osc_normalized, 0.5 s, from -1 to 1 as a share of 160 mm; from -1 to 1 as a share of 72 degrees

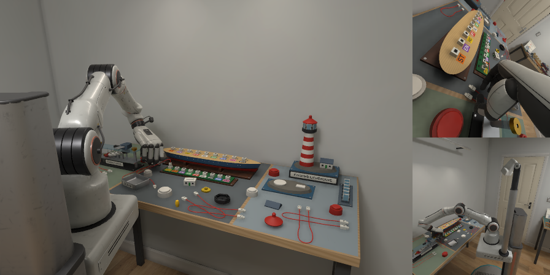R 668 1 10, -11 8 -99, -54 -84 -1, 3, tips 24 49 155, 25 85 157, 9 62 106, -14 57 94, -31 56 84. Base. Camera -574 -410 534, 95 11 -29, 11 -99 -2

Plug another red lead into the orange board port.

[0.007, -0.019, -0.058, -0.006, 0.002, 0.005, 0.95, 0.000, 0.000, 0.000, 0.000, 0.000, 0.000, 0.000, 0.000, 0.000, 0.000, 0.000, 0.000, 0.000, 0.000, 0.000, 0.000, 0.000, 0.000]
